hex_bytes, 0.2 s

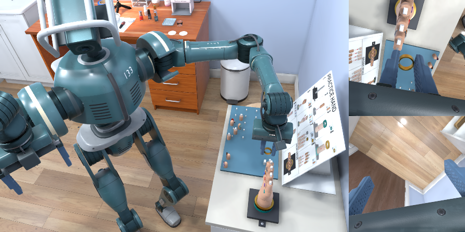R -366 547 389, 0 100 0, 81 0 59, 110. L 225 767 585, 0 100 1, -97 0 25, 23. Base. Camera 1036, -7 70 71, 99 10 0

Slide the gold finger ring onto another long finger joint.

800800800800800800000A1A77880A7F17F581BD5C800800800
